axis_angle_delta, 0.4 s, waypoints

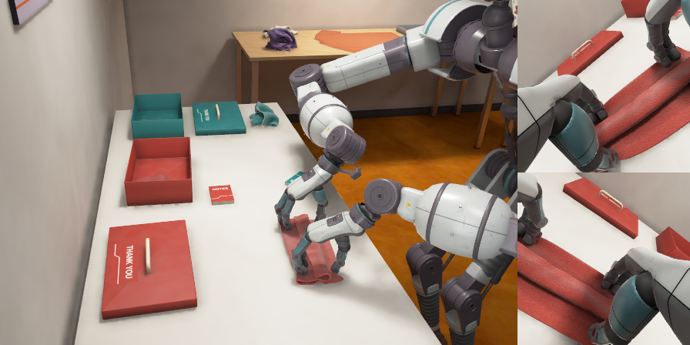R 641 -6 29, -4 0 -100, 98 -19 -4, 67, tips 21 15 153, 30 102 155, 6 102 155. L 678 181 25, 6 -2 -100, -94 33 -6, 58, tips 21 -19 153, 30 -96 155, 6 -99 155. Base. Camera 1150 1022 789, -30 -83 -47, -94 33 2

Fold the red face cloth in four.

right position: 0.4 -0.1 -0.1; rotation: 0.47 0.88 0.06 0.5; gripper: 5.7; thumb: 0.0 0.5 0.0; index: 0.0 -0.4 0.0; middle: 0.0 -0.3 0.0
left position: 0.0 0.0 -0.1; rotation: -0.18 -0.89 -0.42 0.1; gripper: 5.8; thumb: 0.0 0.0 0.0; index: 0.0 0.0 0.0; middle: 0.0 0.0 0.0
base: 0.0 0.0 0.0
